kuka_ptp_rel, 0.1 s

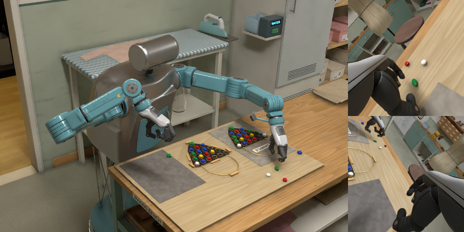R joints 145 76 -88 129 96 -87 44, 450 -288 1026, 0 0 -100, 98 19 0, 21, tips 17 21 107, 17 72 108, 6 44 74. L joints 104 18 -75 53 79 -63 0, 741 104 873, -1 0 -100, -83 56 1, 25, tips 16 -19 107, 17 -75 108, 6 -44 74. Torso joints 140. Base. Camera 1322 -1333 1842, -54 70 -46, 79 62 1

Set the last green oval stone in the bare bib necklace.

R: GRIP(21.3)
L: PTP_REL {A1 -0.46, A2 -2.19, A3 0.56, A4 -4.32, A5 0.64, A6 0.78, A7 -3.25}
L: GRIP(25.1)
